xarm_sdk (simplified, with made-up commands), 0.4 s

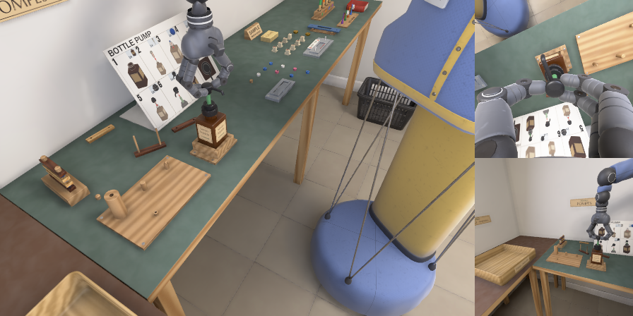R 645 -262 215, 0 0 -100, 98 21 0, 19, tips 0 -22 157, 15 19 159, -15 18 158. Base. Camera 829 449 651, -25 -68 -69, -93 38 -3
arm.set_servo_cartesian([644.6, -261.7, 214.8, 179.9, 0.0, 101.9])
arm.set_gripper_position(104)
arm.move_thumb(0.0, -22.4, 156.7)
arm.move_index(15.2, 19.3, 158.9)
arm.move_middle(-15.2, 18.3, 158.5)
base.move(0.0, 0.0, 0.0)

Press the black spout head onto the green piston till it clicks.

arm.set_servo_cartesian([643.3, -263.0, 197.8, 180.1, 0.0, 101.9])
arm.set_gripper_position(22)
arm.move_thumb(0.0, -1.3, 145.6)
arm.move_index(15.2, 0.6, 149.7)
arm.move_middle(-15.2, 0.7, 150.0)
